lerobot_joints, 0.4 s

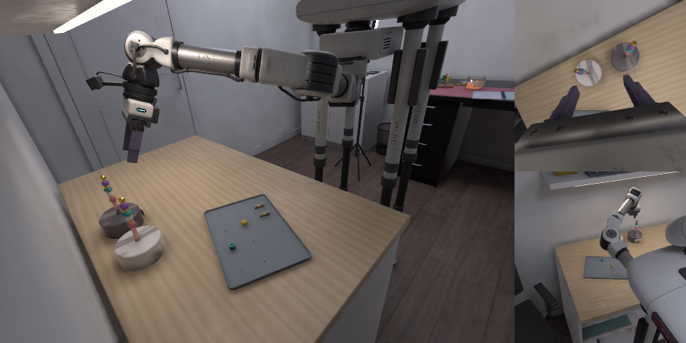R joints -22 107 83 73 92 81 -38, 902 -188 248, 42 -10 -90, -26 -97 -1, 80. Torso joints 583. Base. Camera 1066 414 458, -60 -64 -48, -69 71 -9
{"j1.pos": -21.9, "j2.pos": 106.6, "j3.pos": 83.0, "j4.pos": 72.9, "j5.pos": 92.0, "j6.pos": 81.4, "j7.pos": -38.1, "grip.pos": 73, "t1.pos": 582.8, "forward.pos": 0.0, "left.pos": 0.0, "turn_left.pos": 0.0}

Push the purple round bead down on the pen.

{"done": true}
